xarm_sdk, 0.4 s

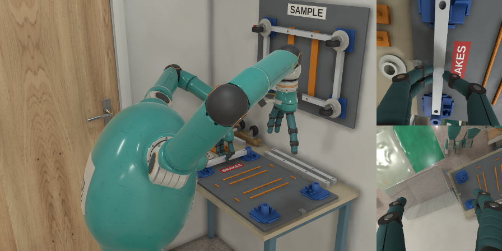R 366 -243 1191, 0 0 -100, 0 100 0, 126, tips 0 -75 146, 12 74 147, -12 74 147. L 363 344 852, -1 6 -100, 36 -93 -6, 14, tips 0 14 144, 12 -17 146, -12 -17 146. Base. Camera -112 -1285 1691, 17 91 -38, 98 -20 -3
right.set_servo_cartesian([366.2, -242.5, 1191.4, 180.0, 0.1, -180.0])
right.set_gripper_position(850)
right.move_thumb(0.0, -74.9, 145.6)
right.move_index(11.5, 73.6, 146.7)
right.move_middle(-11.5, 73.6, 146.7)
left.set_servo_cartesian([363.3, 344.3, 852.1, -176.4, -0.9, 21.3])
left.set_gripper_position(92)
left.move_thumb(0.0, 13.9, 143.8)
left.move_index(11.5, -16.7, 145.9)
left.move_middle(-11.5, -16.8, 145.8)
base.move(0.0, 0.0, 0.0)

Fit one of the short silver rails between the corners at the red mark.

right.set_servo_cartesian([366.2, -242.6, 1191.4, 179.9, 0.1, -180.0])
left.set_servo_cartesian([363.3, 344.4, 839.5, -176.4, -1.0, 21.3])
left.set_gripper_position(3)
left.move_thumb(0.0, -12.0, 129.8)
left.move_index(11.5, 5.3, 135.9)
left.move_middle(-11.5, 5.1, 135.9)
